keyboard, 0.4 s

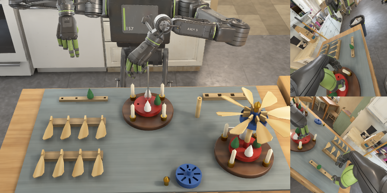R -273 773 1150, 0 100 1, 12 1 -99, 32, tips 15 23 124, 24 70 126, 6 70 126, -10 40 66, -21 39 60. L -26 852 1114, 1 100 -1, 85 0 52, 33, tips 15 -23 124, 23 -71 125, 6 -71 125, -10 -40 65, -21 -40 59. Base. Camera 1008, 0 66 75, 100 0 0

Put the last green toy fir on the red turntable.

R> d31 f91 s28 e25 j1 L> d96 r20 w7 i2 j1 little 0 1 1
